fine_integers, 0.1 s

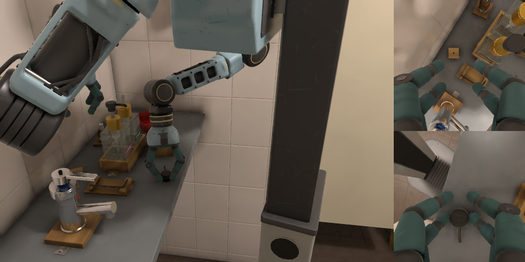R 230 -22 851, -16 26 -95, 84 54 1, 17, tips 19 -15 131, 19 18 131, -19 21 132, -19 -22 131. L 427 42 1048, 30 -16 -94, -68 -73 -9, 39, tips 19 28 131, 19 -28 131, -19 -28 131, -19 28 131. Base. Camera -150 623 1376, 36 -81 -47, -92 -39 -2
22967,-2207,85135,-13736,-25131,-2233,1662,1865,-1527,13121,1857,1755,13098,-1857,2138,13166,-1857,-2242,13150,42700,4151,104771,28347,-11494,5260,3949,1857,2769,13108,1857,-2800,13125,-1857,-2783,13121,-1857,2775,13100,0,0,0

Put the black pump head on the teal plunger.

23058,-2203,85201,-13846,-25067,-2242,650,1865,-1027,12821,1857,954,12798,-1857,938,12766,-1857,-1042,12750,42706,4145,104770,28347,-11494,5259,3979,1857,2782,13108,1857,-2824,13125,-1857,-2812,13142,-1857,2799,13100,-9,-4,-1
